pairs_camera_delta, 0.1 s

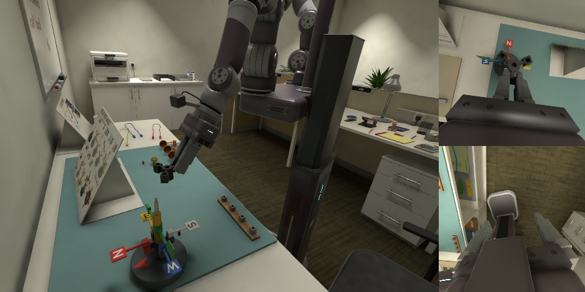R 176 -312 1225, -6 92 39, 65 -26 72, 94. L -96 47 525, -49 87 5, -50 -33 80, 15. Base. Camera 528, 6 -92 -39

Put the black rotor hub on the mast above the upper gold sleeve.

R: position x=+0 y=+0 z=-1 rotation rx=+0.1 ry=+0.0 rz=+0.0 | L: position x=+8 y=+18 z=-13 rotation rx=+0.5 ry=-3.5 rz=+2.3 grip=-15 | base forward=+0 left=+0 turn_left=+0.0
